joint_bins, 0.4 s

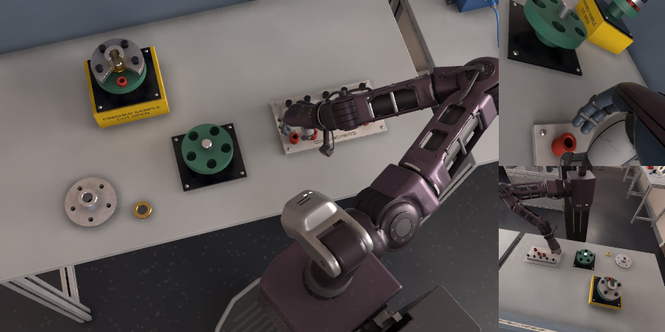R joints -47 100 14 134 38 -33 54, 369 -246 897, 0 0 -100, 91 41 0, 29, tips 13 18 104, 20 59 105, 5 60 105, -8 34 56, -18 33 50. Torso joints 674. Base. Camera -19 200 2195, 28 -23 -93, -62 -78 0

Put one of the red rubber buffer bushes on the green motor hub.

105 133 140 124 109 132 145 41 128 131 128 128 124 128 128 125 128 128 128 128 128 128 128 128 128 128 128
